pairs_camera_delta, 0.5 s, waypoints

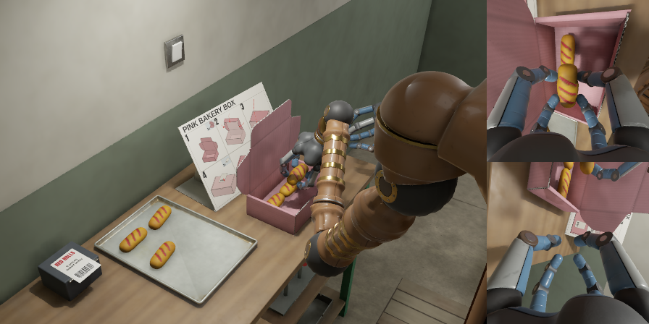R 370 -90 1769, -82 38 43, -27 -92 30, 42, tips 0 -31 179, 30 0 179, 0 30 179, -30 0 179. L 175 37 1651, -33 60 73, 93 9 34, 56, tips 0 37 179, 39 0 178, 0 -38 179, -38 0 179. Base. Camera 1936, 0 -82 -57

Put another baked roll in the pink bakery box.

R: position x=+0 y=+0 z=+0 grip=+1 thumb thumb_x=+0 thumb_y=+0 thumb_z=-1 index index_x=+0 index_y=+0 index_z=+0 middle middle_x=+0 middle_y=+0 middle_z=+0 ring ring_x=+0 ring_y=+0 ring_z=+0 | L: position x=+25 y=-15 z=+31 rotation rx=-0.6 ry=+2.5 rz=-0.8 grip=-1 thumb thumb_x=+0 thumb_y=-1 thumb_z=-1 index index_x=+0 index_y=+0 index_z=+0 middle middle_x=+0 middle_y=+1 middle_z=+0 ring ring_x=+1 ring_y=+0 ring_z=+0 | base forward=+0 left=+0 turn_left=+0.0
